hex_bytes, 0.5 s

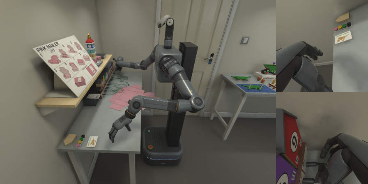R -299 698 1751, -50 87 -4, 35 24 90, 5, tips 18 31 107, 25 62 108, 6 44 74, -13 40 66. L -106 624 568, 1 100 -1, 89 0 46, 96, tips 17 13 122, 29 -106 123, 6 -107 125, -18 -107 121. Base. Camera 743, 0 51 86, 100 0 0

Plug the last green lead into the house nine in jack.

7C080B92484A8008D1FE97FE8178007F57E57FC800800800800800800800800800800800800000800800800800800800800800800800800800800800800
